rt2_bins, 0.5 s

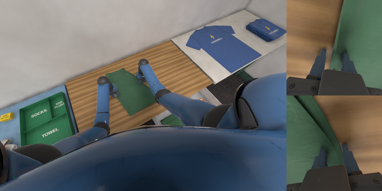R 605 -99 175, -3 11 -99, 31 -94 -11, 36. L 523 149 175, 3 -11 -99, 31 -94 11, 36. Base. Camera 89 -13 973, 42 -9 -90, -20 -98 0

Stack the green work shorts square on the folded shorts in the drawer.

0 127 131 128 134 131 128 195 129 124 128 121 125 128 191 128 128 128
